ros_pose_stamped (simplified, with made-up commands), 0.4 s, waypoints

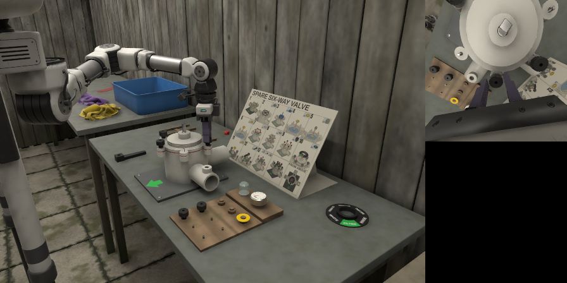R 688 -98 929, 0 1 -100, 75 66 0, 34. Base. Camera 50 -892 1310, 60 72 -37, 76 -65 -3
pose: {position: {x: 0.6876, y: -0.0982, z: 0.9293}, orientation: {x: -0.413, y: -0.911, z: -0.002, w: 0.003}}
gripper: {position: 0.0340}
base: {forward: 0.0000, left: 0.0000, turn_left: 0.000}

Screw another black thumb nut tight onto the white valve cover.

pose: {position: {x: 0.6878, y: -0.0986, z: 0.9295}, orientation: {x: 0.043, y: -0.999, z: -0.001, w: 0.002}}
base: {forward: 0.0003, left: 0.0003, turn_left: 0.000}
